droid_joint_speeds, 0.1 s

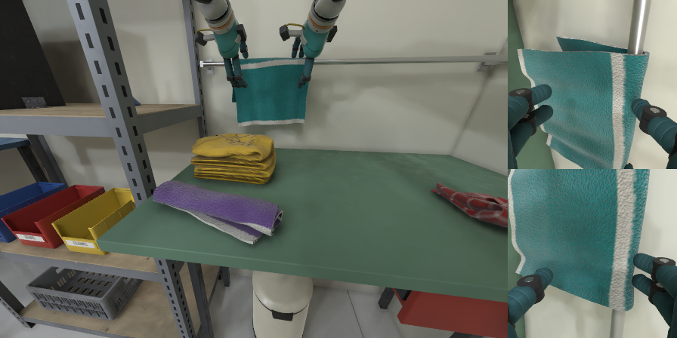R joints 101 39 -79 56 55 -46 52, 796 -138 1140, 87 4 -50, 50 4 87, 80, tips 0 -49 146, 12 48 147, -12 48 147. L joints 113 29 -106 47 87 -27 -137, 794 32 1140, 83 -24 -50, 48 -13 87, 79, tips 0 48 146, 12 -48 146, -12 -48 147. Torso joints 483. Base. Head 0 24. Camera 201 0 1074, 91 0 -41, 0 -100 0

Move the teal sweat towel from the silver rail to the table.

[0.05, -0.19, -0.02, -0.09, -0.07, -0.07, 0.11, 0.38, 0.000, 0.000, 0.000, 0.000, 0.000, 0.000, 0.000, 0.000, 0.000, 0.08, 0.23, -0.19, 0.29, 0.00, 0.13, 0.12, 0.37, 0.000, 0.000, 0.000, 0.000, 0.000, 0.000, 0.000, 0.000, 0.000, 0.001, 0.019, -0.042, -0.05, 0.00, 0.00]
